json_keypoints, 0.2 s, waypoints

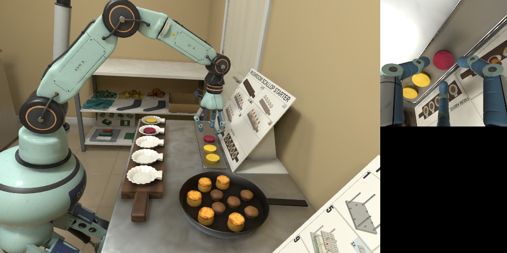R 511 141 59, 0 0 -100, 98 21 0, 55, tips 0 -36 147, 31 18 146, -30 18 147. Base. Camera 385 -740 466, 5 91 -42, 100 -2 7
{"arm": {"points": [510.5, 140.1, 178.7, 474.5, 132.7, 58.6, 547.6, 148.5, 58.9], "thumb": [0.0, -35.5, 146.7], "index": [30.7, 17.8, 146.3], "middle": [-30.4, 17.7, 146.8]}, "base": [0.0, 0.0, 0.000]}

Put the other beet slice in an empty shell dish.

{"arm": {"points": [510.5, 140.1, 155.7, 474.9, 130.8, 35.6, 547.1, 150.4, 35.9], "thumb": [0.0, -35.1, 146.7], "index": [30.7, 17.9, 146.2], "middle": [-30.3, 17.7, 146.8]}, "base": [-0.2, 0.2, 0.000]}
